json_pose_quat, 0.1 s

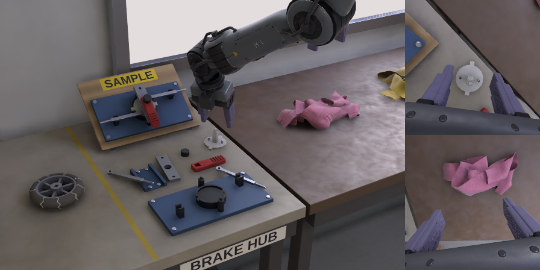R 552 -26 237, 0 0 -100, 28 -96 0, 94. L 552 278 70, 23 -25 -94, -73 -68 0, 60. Base. Camera -606 781 759, 80 -32 -50, -37 -93 0
{"right": {"position": [0.552, -0.026, 0.237], "rotation": [0.002, -0.990, -0.140, -0.001], "gripper": 0.094}, "left": {"position": [0.552, 0.278, 0.070], "rotation": [0.070, 0.904, -0.391, 0.159], "gripper": 0.060}, "base": [0.000, 0.000, 0.000]}

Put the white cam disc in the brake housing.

{"left": {"position": [0.552, 0.279, 0.067]}}
